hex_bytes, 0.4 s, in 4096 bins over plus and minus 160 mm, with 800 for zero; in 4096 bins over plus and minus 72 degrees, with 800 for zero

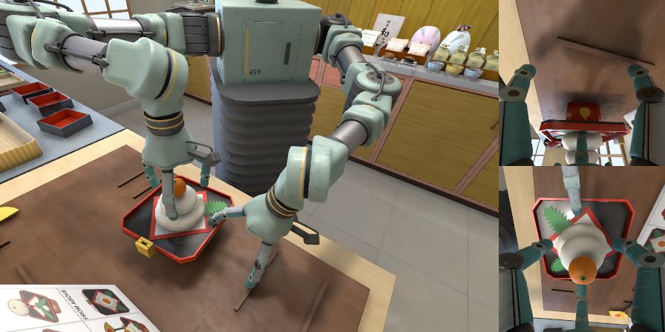R -127 364 356, 0 100 -1, -83 0 -56, 100, tips 0 -57 147, 50 29 147, -51 29 147. L 15 455 305, -35 93 12, 15 19 -97, 142, tips 0 82 147, 71 -41 147, -72 -42 146. Base. Camera 515, 3 63 78, 100 -5 0

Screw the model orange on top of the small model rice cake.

7FE80B7928028063FC6048008268007CC7E58008377E77FF800800800800800800000800800800800800800800800800800800800
